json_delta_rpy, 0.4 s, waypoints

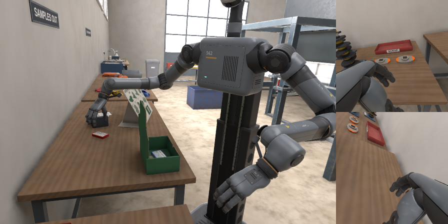R 453 -571 125, 1 -1 -100, 94 34 0, 76, tips 17 1 124, 28 93 125, 6 93 125, -17 93 121. L 450 279 126, -7 -42 -91, -99 17 0, 60, tips 16 -9 123, 27 -84 125, 6 -85 125, -16 -85 121. Base. Camera 978 538 563, -67 -68 -30, -72 69 4

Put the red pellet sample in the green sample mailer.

{"right": {"position": {"x": -22.9, "y": -72.2, "z": -45.0}, "rotation": {"roll": 0.0, "pitch": 0.0, "yaw": 0.5}, "thumb": {"thumb_x": 0.1, "thumb_y": -0.3, "thumb_z": 0.0}, "index": {"index_x": -0.1, "index_y": 0.9, "index_z": -0.3}, "middle": {"middle_x": 0.0, "middle_y": 0.5, "middle_z": -0.3}, "ring": {"ring_x": 0.1, "ring_y": 0.4, "ring_z": 0.0}}, "left": {"position": {"x": 0.2, "y": 0.0, "z": -0.1}, "thumb": {"thumb_x": 0.1, "thumb_y": 0.2, "thumb_z": 0.0}, "index": {"index_x": 0.0, "index_y": -0.2, "index_z": 0.0}, "middle": {"middle_x": 0.0, "middle_y": -0.2, "middle_z": 0.0}, "ring": {"ring_x": 0.0, "ring_y": 0.5, "ring_z": 0.0}}}
